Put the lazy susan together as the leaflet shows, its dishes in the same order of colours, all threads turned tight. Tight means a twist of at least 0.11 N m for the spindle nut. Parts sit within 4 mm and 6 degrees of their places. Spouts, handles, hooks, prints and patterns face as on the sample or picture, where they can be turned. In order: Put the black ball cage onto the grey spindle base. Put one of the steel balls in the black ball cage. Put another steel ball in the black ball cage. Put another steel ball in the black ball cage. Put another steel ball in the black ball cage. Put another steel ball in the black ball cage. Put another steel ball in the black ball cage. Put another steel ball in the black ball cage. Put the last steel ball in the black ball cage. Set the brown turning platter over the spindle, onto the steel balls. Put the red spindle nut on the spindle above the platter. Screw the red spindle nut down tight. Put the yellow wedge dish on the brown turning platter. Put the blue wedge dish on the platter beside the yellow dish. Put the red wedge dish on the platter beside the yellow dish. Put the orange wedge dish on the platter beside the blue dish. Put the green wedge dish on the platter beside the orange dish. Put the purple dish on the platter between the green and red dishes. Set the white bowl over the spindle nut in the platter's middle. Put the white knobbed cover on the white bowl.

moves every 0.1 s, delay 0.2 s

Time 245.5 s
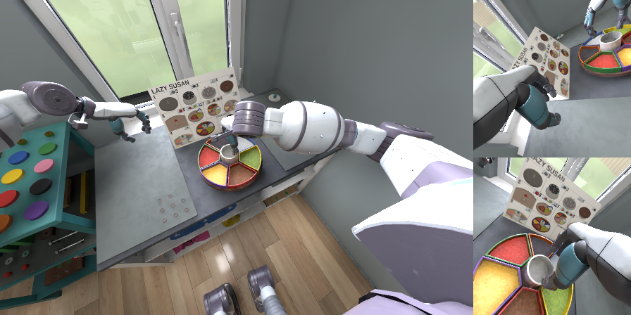C556 R493626355500600499472501596064t521516653i530600655m506599655e616589323 L401615357501600500441501420042t522473653i534411655m509410655e342534236 E478556

R529504551501516499500t500509500i500495500m500495500e506494500
R529506551500513500500t500508500i500495500m500495500e507493500
R528506550501511500500t500500499m500498500
R528506550501509500500t500505499i500493499m500495499
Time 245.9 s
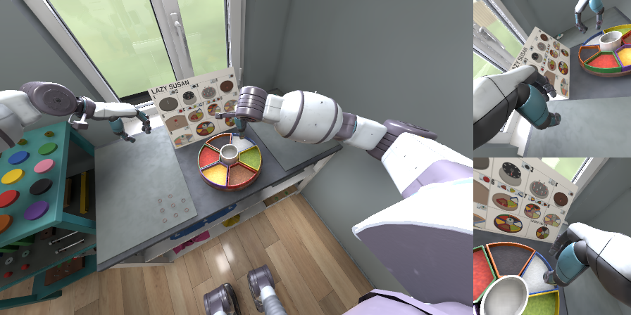C556 R505627375501600499499501600042t521526653i530589655m506588655e617587323 L401615357501600500441501420042t522473653i534411655m509410655e342534236 E478556

R528506550501507500500t500501500i500498500m500499500
R528507550501506500500t500503500i500498500m500499500
R528507550501505500500t501508499i500495499m500497499e502493503
R528507550501505500500t500501500i500501500m500501500e500493504
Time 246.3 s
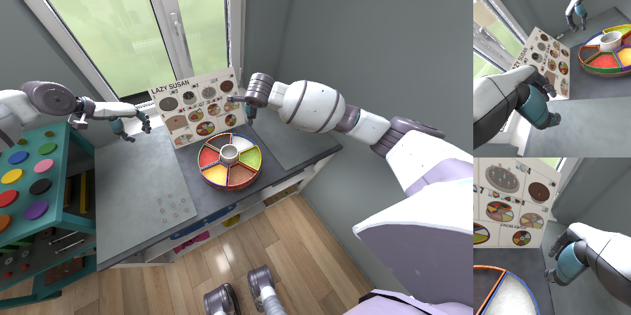C556 R516630396500600499512501599034t521530653i530584654m506584654e619585323 L401615357501600500441501419042t522473653i534411655m509410655e342534236 E478556

R528508550501504500500m500501500e498495504
R527509549501503500500i500503501e495497505
R528509549501503500500e494497506
R528509550501503500500e492498507
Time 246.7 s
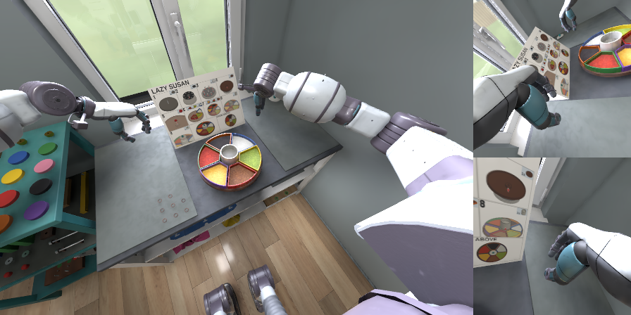C556 R528633417500600498519502598032t522532653i530585654m506585654e619583325 L401615358501600500441501419042t522473653i534411655m509410655e342534236 E478556

R528508550e490498508
R528509550502501500500e488498509
R527509549502501500500
R528509549
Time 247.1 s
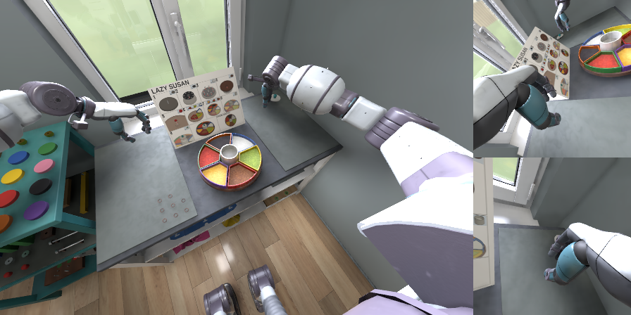C556 R539637438500600498522502598033t522531653i530585655m506585654e615582328 L401615357501600500441501420042t522473653i534411655m509410655e342534236 E478556

R527510550
R527510550501498499500
R526511548501496499500
R523511542502495500500
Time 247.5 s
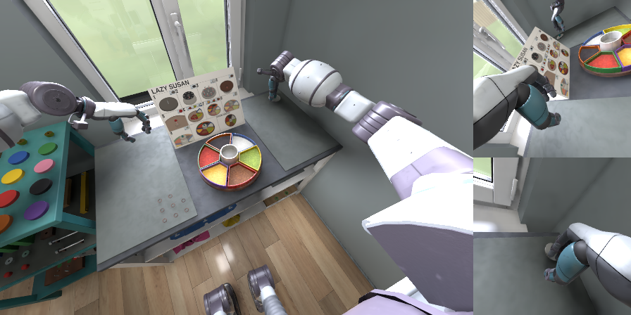C556 R551641459500600499523501597033t522531653i530584655m506585654e607581334 L401615358501600500441501419042t522473653i534411655m509410655e342534236 E478556

R519510534502494500500
R512508523502494500500
R506505513502495500500
R502503505
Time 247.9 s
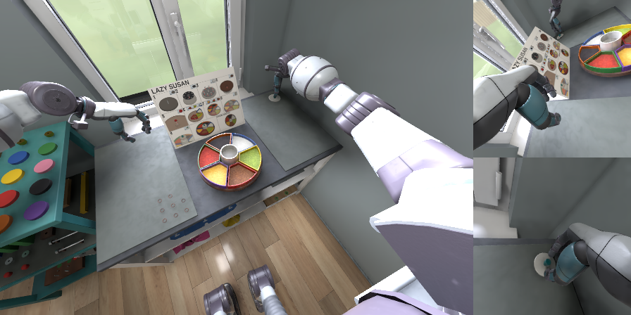C556 R560645475500600499516501599033t522531653i530584655m506585654e595579340 L401615357501600500441501420042t522473653i534411655m509410655e342534236 E478556

R501501502501498499500
hold
hold
hold
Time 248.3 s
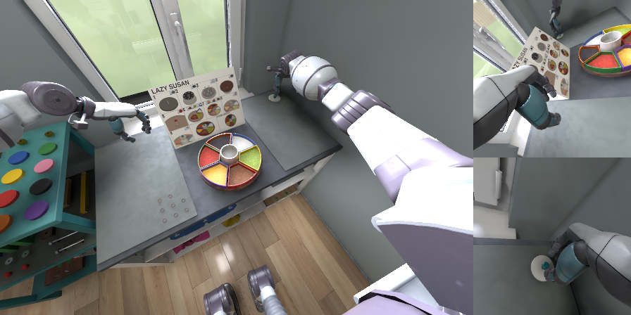C556 R561646477500600500512500599033t522531653i530584655m506585654e592578342 L401615358501600500441501420042t522473653i534411655m509410655e342534236 E478556

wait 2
R497505499
R495510499
R495516499
R498517500t500502500i500497500m500499500e496503500
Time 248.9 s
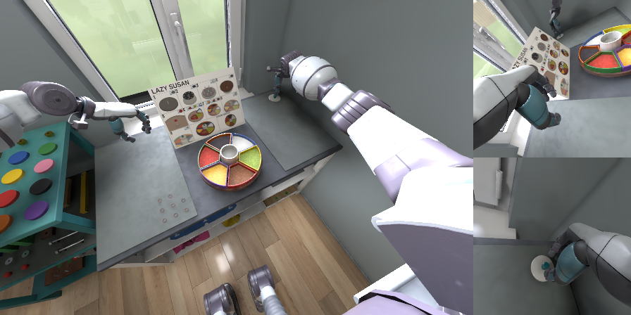C556 R561646477500600500511500599033t522531653i530584655m506585654e591578342 L401615358501600500441501420042t522473653i534411655m509410655e342534236 E478556

R499516500t500505500i500494500m500496500e496502499
R500511500i500494500
Rt500504500i500494499m500495500
Rt500503500i500494499m500495500
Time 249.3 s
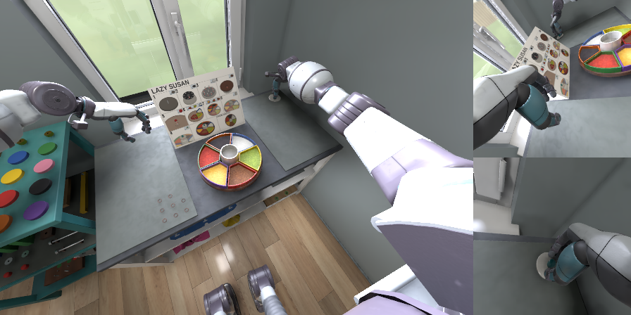C556 R560653477500600500511500599030t522533653i530582655m506584654e589580342 L402615357501600500441501420042t522473653i534411655m509410655e342534236 E478556

Rt500503500i500494500
Rt500503500m500495500
Rt500504500i500496500m500495500
Ri500494500m500495500
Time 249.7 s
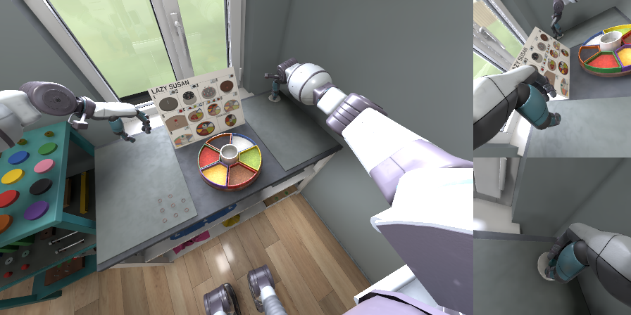C556 R559654477500600500511500599019t522537653i530575654m506578654e588580342 L401615357501600500441501420042t522473653i534411655m509410655e342534236 E478556

Rt499504500m500498500
Rt499501500i500499500
Rt500506498i500498498m500498499
R500501500t501512496i500495497m500496498
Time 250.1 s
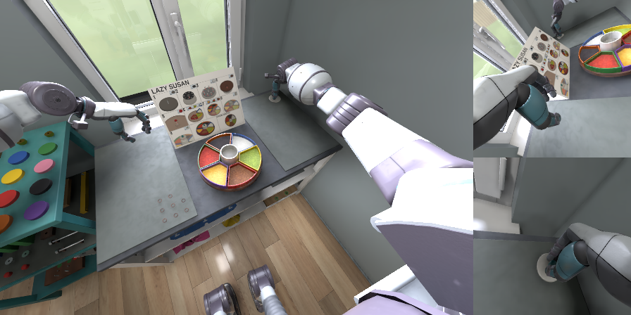C556 R559654477500600500511500599012t522539653i530570655m506574655e588580342 L401615358501600500441501420042t522473653i534411655m509410655e342534236 E478556

Rt502514496i500492497m501495498
hold
Rm501494498
Rt501513497
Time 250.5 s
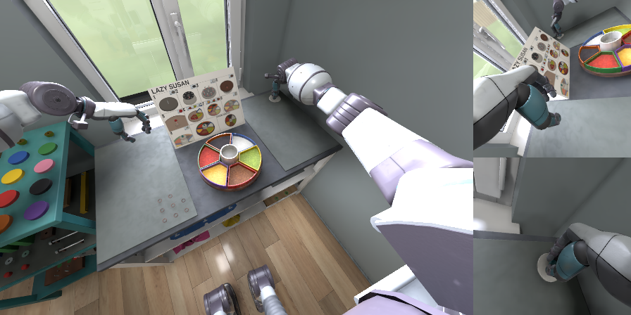C556 R559654477500600500511500599009t522542653i530569654m505574654e588580342 L401615357501600500441501420042t522473653i534411655m509410655e342534236 E478556

R500499500500499501500t500509498i499496499m500495498
R499495498
R496490493500498500500
R489484482500498500500
R483480470500497500500
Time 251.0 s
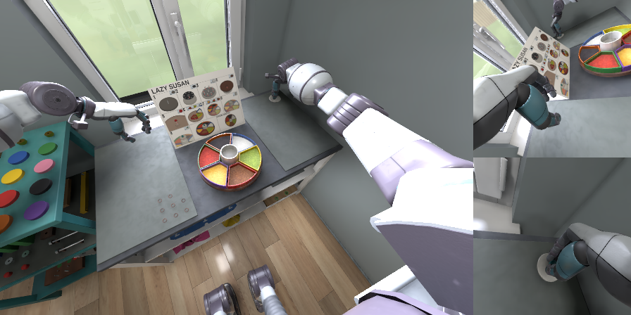C556 R559654477500600500511500599009t522542653i530569654m506574655e589580341 L401615357501600500441501420042t522473653i534411655m509410655e342534236 E478556

R479480460500497500500t500510497i500494498m500494498
R476481455500497500500t501512496
R474484452t501513496i499493497m501493497e533499483
R472485452499498501500i499493497e528497485
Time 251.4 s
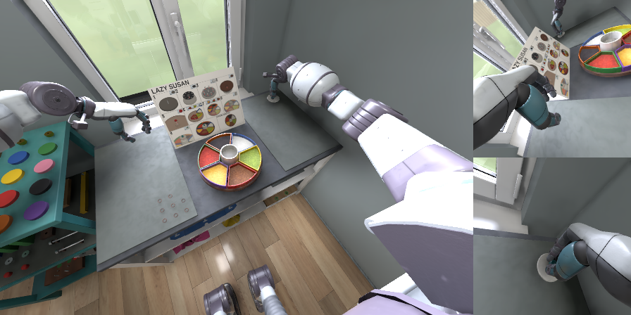C556 R553647466500600501507499600009t522542653i530569654m505574655e602582335 L401615357501600500441501420042t522473653i534411655m509410655e342534236 E478556

R472486452e523498487
R473486452498498500500e519498488
R473487451e516499489
R473486452499499500500e513499491
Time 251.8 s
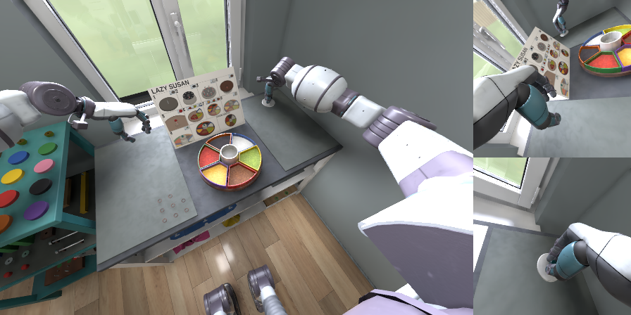C556 R542640446500600502504498600008t522542653i530568654m506574655e615581328 L401615357501600500441501420042t522473653i534411655m509410655e342534236 E478556

R473488452499499501500e511500492
R472488451499498501500e508500494
R473488451e505501495
R473487452499499500500e502502497
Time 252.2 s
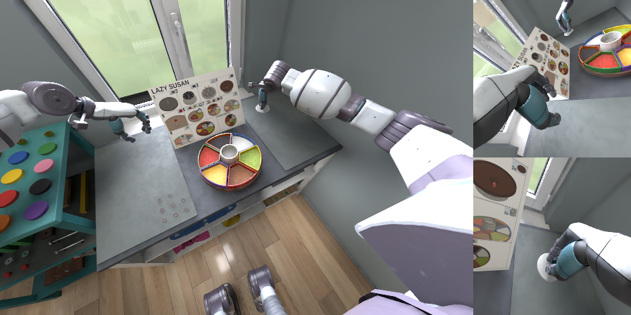C556 R531635426500600502503498600008t522542653i530568654m506574655e621581324 L402615357501600500441501420042t522473653i534411655m509410655e342534236 E478556

R472488452498499500500e499503499
R472489451498498500500e496504500
R472489451e494506501
R472489451499499499500e491507503
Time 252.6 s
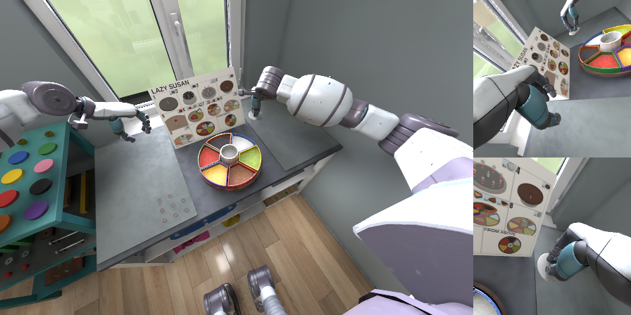C556 R520630405499600501501499600008t522542653i530568654m506574655e623582322 L401615357501600500441501420042t522473653i534411655m509410655e342534236 E478556

R472489451499499499500e488508505
R472488452500498500500
R472489451499498500500
R472489451499498500500
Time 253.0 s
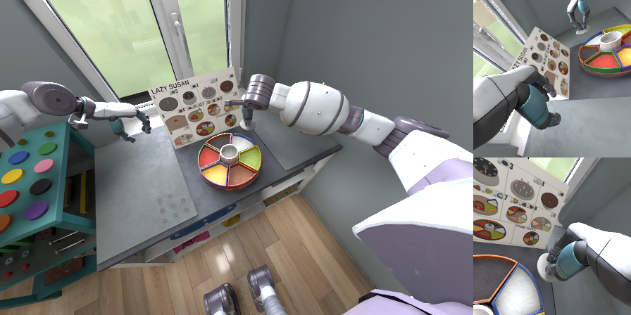C556 R509625385500600501499499600008t522542653i530568654m506574655e620585323 L401615358501600500441501420042t522473653i534411655m509410655e342534236 E478556

R471490451499498500500e476513508
R472491453499498499500e473513509
R476493459499498499500e474512508
R480495466499498500500
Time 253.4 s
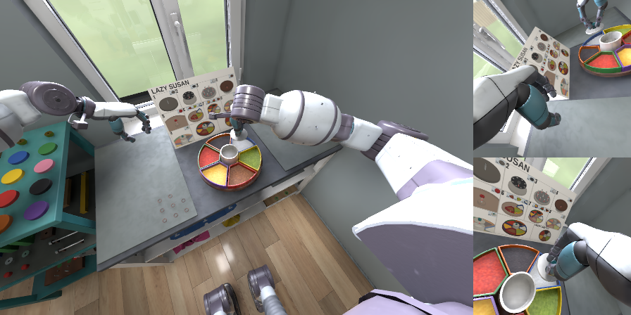C556 R498621364499600501496499600008t522542653i530568654m506574655e612590325 L401615357501600500441501420042t522473653i534411655m509410655e342534236 E478556

R487499477499498500500
R492500487499498500500
R496501494t500512496i500494498
R498501497500499500500
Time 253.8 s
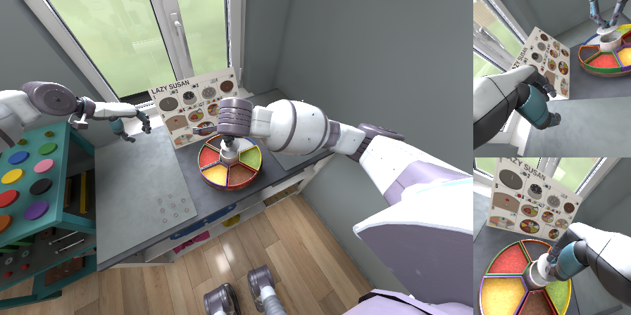C556 R490619350499600501493499600008t522542653i530568654m506574655e604595327 L402615358501600500441501420042t522473653i534411655m509410655e342534236 E478556

hold
hold
hold
hold
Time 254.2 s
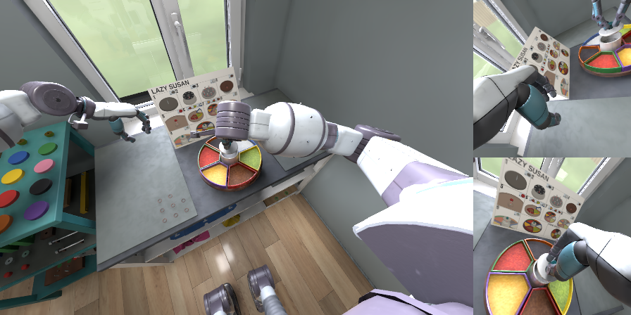C556 R489619348499600500492499600008t522542653i530568654m506574655e603596327 L401615358501600500441501420042t522473653i534411655m509410655e342534236 E478556

hold
R501503502499500500500
R501506503498500500500
R501511502
R500514500
R500513499
R500510500
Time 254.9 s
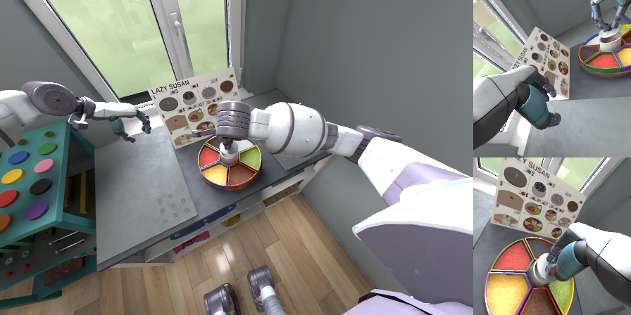C556 R489622349499600499492501600008t522542653i530568654m506574655e604596326 L401615358501600500441501420042t522473653i534411655m509410655e342534236 E478556

R500508500
R500507500
R500505500i499495498m500492496
R500504500
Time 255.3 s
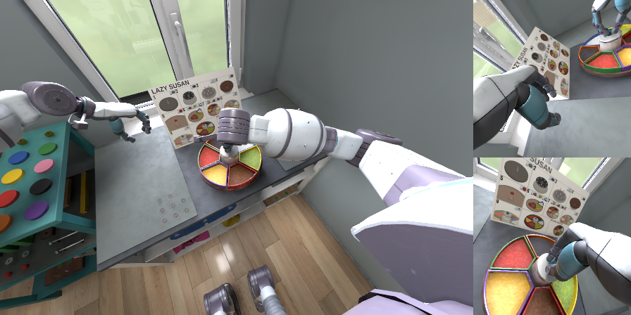C556 R489626349499600499492501600008t522542653i530568654m506574655e605598324 L401615358501600500441501420042t522473653i534411655m509410655e342534236 E478556

R500503500e501497502
Re501497502
hold
hold
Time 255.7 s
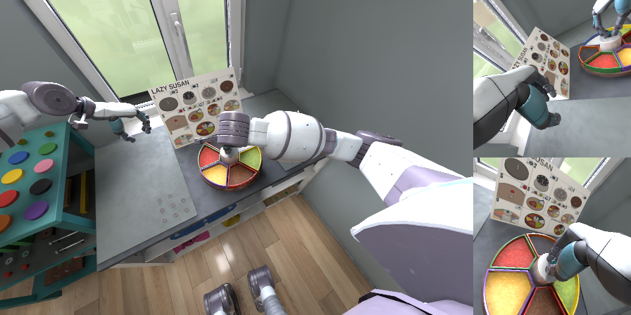C556 R489628349499600499492501600008t522542653i530568654m505573654e605598324 L401615358501600500441501420042t522473653i534411655m509410655e342534236 E478556

Rt500507498i500498499m501497498
Rt500501500i500500501m500499500
Rt500499500i500501500m500501500
hold
Rt500499500i500501500m500501500
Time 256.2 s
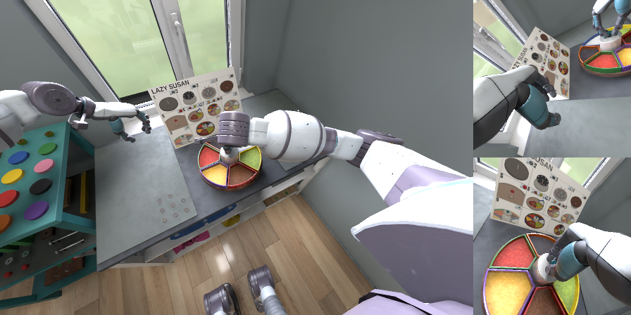C556 R489628349499600499492501600009t522542653i530569654m505574654e605597324 L401615357501600500441501420042t522473653i534411655m509410655e342534236 E478556

Rt500499500i500502500m500501500
Rt500495500i500506500m500505500
Rt500490500i500514500m500510500
Rt500488500i500516500m501512500
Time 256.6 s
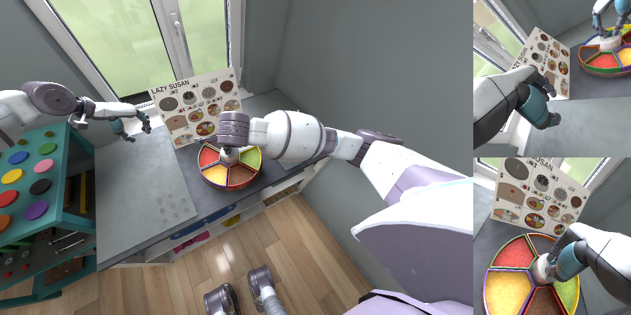C556 R489628349499600499492501600013t522539653i530570654m505576654e605597324 L401615357501600500441501420042t522473653i534411655m509410655e342534236 E478556

Rt500493500m501507500
Rt499498500
Ri500501501
hold
